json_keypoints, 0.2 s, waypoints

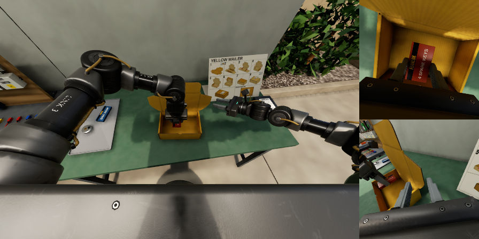R 576 -211 191, 53 79 -31, 83 -56 0, 36. L 510 16 108, 24 0 -97, 0 -100 0, 49. Base. Head 0 56. Camera 121 -1 698, 56 0 -83, 0 -100 0
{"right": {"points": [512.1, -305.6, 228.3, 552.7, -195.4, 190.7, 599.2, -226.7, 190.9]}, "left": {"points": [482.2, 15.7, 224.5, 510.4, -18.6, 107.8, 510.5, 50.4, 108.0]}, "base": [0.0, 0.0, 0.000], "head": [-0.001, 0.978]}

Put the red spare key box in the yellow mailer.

{"right": {"points": [512.1, -305.2, 229.1, 552.7, -195.1, 191.4, 599.1, -226.4, 191.7]}, "left": {"points": [484.2, -11.3, 224.9, 513.3, -41.0, 108.6, 513.3, 18.1, 108.5]}, "base": [-0.1, 0.0, 0.000]}
